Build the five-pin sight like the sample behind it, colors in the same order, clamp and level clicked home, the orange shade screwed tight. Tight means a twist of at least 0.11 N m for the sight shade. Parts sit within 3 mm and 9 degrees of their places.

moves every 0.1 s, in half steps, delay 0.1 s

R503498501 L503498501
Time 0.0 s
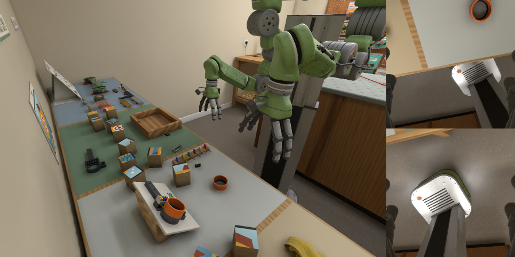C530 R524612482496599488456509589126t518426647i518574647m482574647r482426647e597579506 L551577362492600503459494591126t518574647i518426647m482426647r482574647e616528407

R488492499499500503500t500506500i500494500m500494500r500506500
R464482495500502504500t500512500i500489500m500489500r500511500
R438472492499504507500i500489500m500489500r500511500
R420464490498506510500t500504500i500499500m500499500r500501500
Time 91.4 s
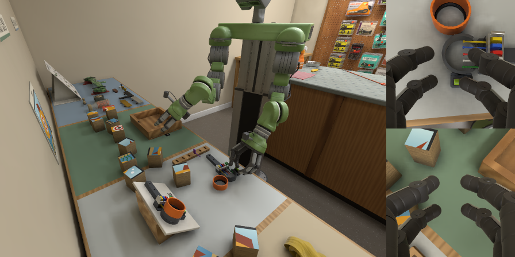C530 R466602434431571515521500598022t518481647i518519647m482520646r482480646e527586493 L545627388449581471449499586036t518526647i518474647m482477646r482518643e607607470

L504482498r500506504
L502470499r500507504
L500472504r500504502
Lr500500499
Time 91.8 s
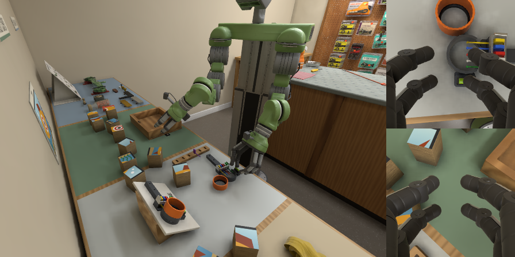C530 R466603432431571515521499598022t518481647i518519647m482520646r482480646e527586493 L546624387451582471449499586036t518526647i518474647m482477646r482524648e607605468

L499494507r500497498
hold
Rt500504499i500497499m500498500r500502500 L498498501502498499500t500502500i500498500m500496500r500503499
Rt500506499i500494499m500496500r500504500 L494488496505494496500t500507500i500493500m500490500r500509499
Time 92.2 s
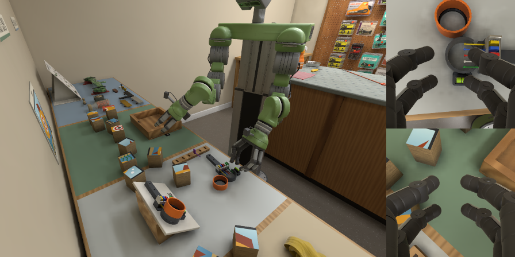C530 R466603433431571515521500598022t518481647i518519647m482520646r482480646e527586493 L546622388450582471449500586036t518526647i518474647m482477646r482524647e607605469

Rt500506500i500495500 L483476493511486490500t500513500i500487500m500485500r500515500
Rt500505500i500496500m500496500r500504500 L460480482525466479500m500487500
Rt500504500i500496500m500496500r500504500 L441488471538450468500
Ri500496500m500496500r500504500 L439492470537448467500
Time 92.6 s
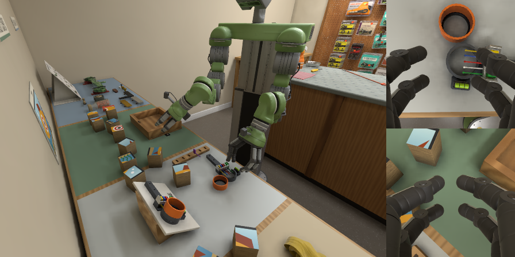C530 R467603433431570515521500598011t518487647i518514647m482516646r482484646e527586493 L542619385460588474439496579056t518537647i518464647m482465646r482536647e601599462

Rm500496500r500504500e499496498 L445494473532452469500e412414423
Rt500503499i500496499m500496499r500503499 L453496476529456473500
Rt500501500i500499500m500499500r500500501 L459492480526462476500
Rt500503499i500495498m500495498r500505498 L465492483522468481500
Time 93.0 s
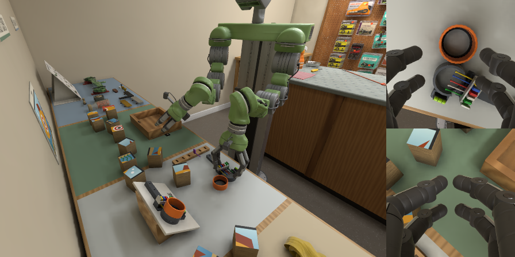C530 R466603432431571515521500598004t518490646i518510646m482512646r482488646e527586494 L531619379489599489415496552061t518539647i518461647m482461646r482539647e582580446

Rt500509496i500485494m500485494r500515494 L477494489516478488500
Rt500501500i500497499m500497499r500503499 L492496497506490495500
Rt500497501i500504502m500503502r500497502
L502500504
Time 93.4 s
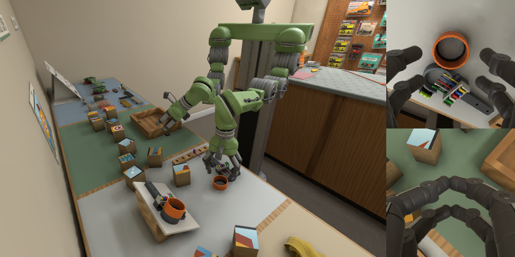C530 R466603433431571515521500598000t518492646i518506645m482507645r482493645e527586494 L526619376501600500407501537061t518539647i518461647m482461646r482539647e573565437

hold
hold
L500502504
L501526506
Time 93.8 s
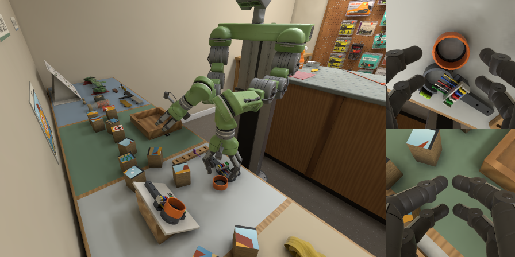C530 R466603433431571515521500598004t518490646i518510647m482510646r482490647e527586494 L526619376500600500407500537061t518539647i518461647m482461646r482539647e573565437

L502548508
L503552505
L502540504
L502526504
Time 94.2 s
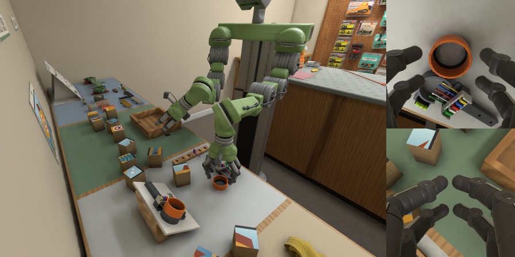C530 R466603433431571515521500598004t518490646i518510647m482510646r482490647e527586494 L526627377500600500407500537061t518539647i518461647m482461646r482539647e574570438

L500518504
L500508504
hold
hold
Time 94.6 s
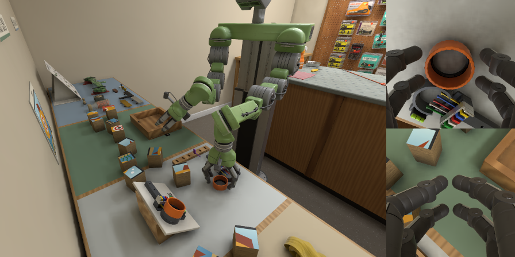C530 R466603433431571515521500598004t518490646i518510647m482510646r482490647e527586494 L526631377500600500407500537061t518539647i518461647m482461646r482539647e574573438

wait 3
L504498505
hold
L503498505
hold
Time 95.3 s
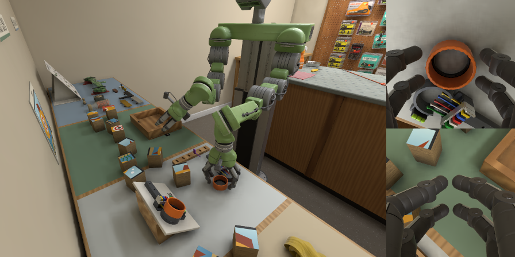C530 R466603433431571515521500598004t518490646i518510647m482510646r482490647e527586494 L526631377500600500407500537061t518539647i518461647m482461646r482539647e574573438

hold
Lt500497500i500503500m500503500r500497500
Lt500491500i500508500m500508500r500492500
Lt500488500i500512500m500512500r500488500
Lt500488500i500512500m500512500r500488500
Lt500498500i500502500m500502500r500497500
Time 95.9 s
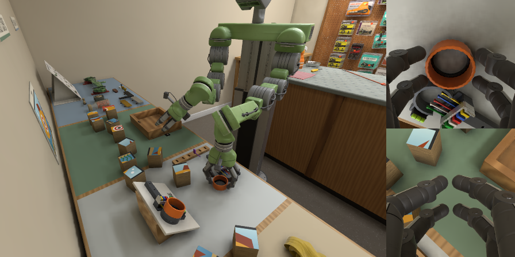C530 R466603433431571515521500598004t518490646i518510647m482510646r482490647e527586494 L526631377500600500407500537045t518530647i518469647m482469647r482531647e574573438

Lt500496498i500506498m500506498r500494498
Lt500495498i500508498m500508498r500493498
Li500508498r500493498
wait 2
R518504500500488500500 L502478504500498500500
R539510497500474500500 L503462505500492500500
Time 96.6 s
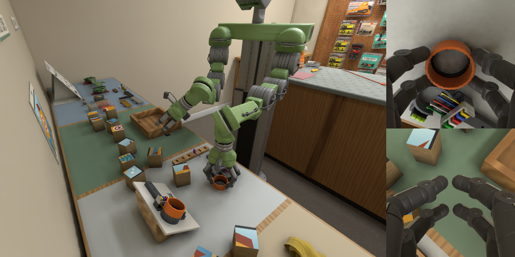C530 R466603433431571515521500598004t518490646i518510647m482510646r482490647e527586494 L526631377500600500407500537043t518529646i518470646m482470646r482529647e574573438

R556518493500462500500 L506464508500472500500
R565520491500456500500 L511480513500450500500
R569524491500452500500 L511488514500438500500
R570524488500452500500 L511490513500434500500
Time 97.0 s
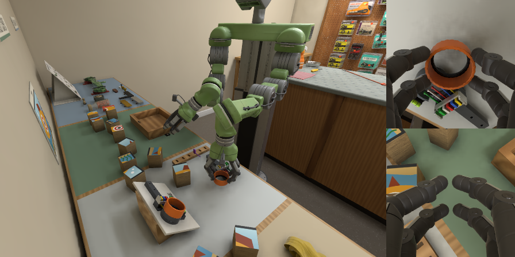C530 R476606430429571498497500600004t518490646i518510647m482510646r482490647e533595500 L527625378500600500402500518043t518529646i518470646m482470646r482529647e574572439

R568526489500452500500 L509492514500434500500
R567526488500450500500 L509490514500436500500
R568524489499450498500 L511490513500436500500
R568522489499452498500 L511490513500436500500
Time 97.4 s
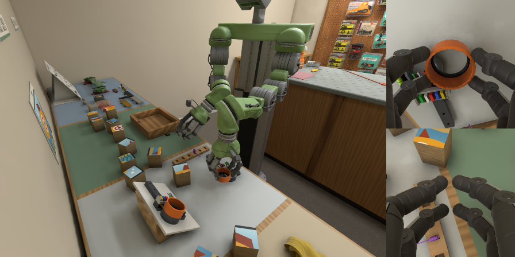C530 R493612426436570470458499591004t518490646i518510647m482510646r482490647e540607513 L529623380500600500406500466043t518529646i518470646m482470646r482529647e576577441

R567524488500452500500 L511490513499436498500
R567526488500450500500 L510490511499436498500
R567524488500450500500 L508490512500436500500
R567524488499452498500 L509490514500436500500
